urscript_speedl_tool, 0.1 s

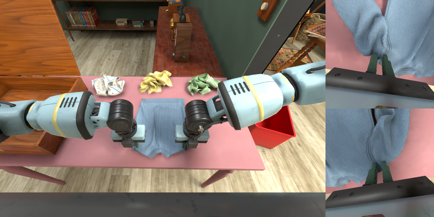R 99 520 217, -1 100 0, 100 1 -2, 14. L -117 520 220, 1 100 0, 100 -1 -1, 14. Base. Head 0 52. Camera 535, 0 79 62, 100 0 0

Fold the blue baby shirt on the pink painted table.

speedl(in_tool([0.001, 0.000, 0.000, 0.00, -0.07, 0.02]), a=5) # right
rq_move(232) # right
speedl(in_tool([-0.001, 0.001, -0.008, 0.01, 0.02, 0.00]), a=5) # left
rq_move(232) # left
set_base([0.000, 0.000, 0.00])
set_head([0.00, 0.00])
